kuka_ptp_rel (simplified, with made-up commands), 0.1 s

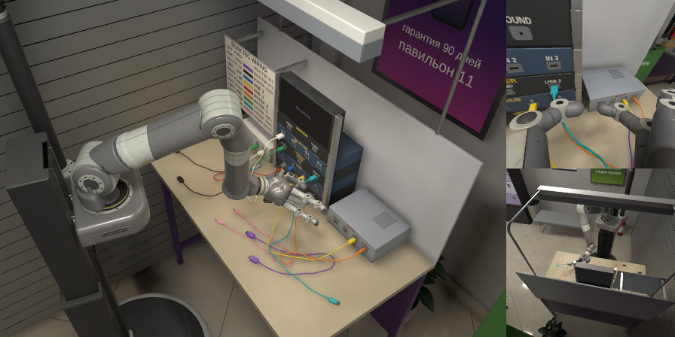R joints 23 57 22 124 24 -76 90, 707 -27 186, 91 -7 -40, -6 -100 3, 20, tips 0 -23 158, 30 120 161, 0 21 161, -30 123 159. Torso joints 953. Camera 146 -994 1338, 25 68 -69, 94 -35 0

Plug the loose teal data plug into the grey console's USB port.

PTP_REL {A1 0.42, A2 -0.19, A3 -0.56, A4 -0.46, A5 2.53, A6 1.58, A7 -0.63}
GRIP(20.6)
SET_index({index_x 0.0, index_y -2.7, index_z 1.6})
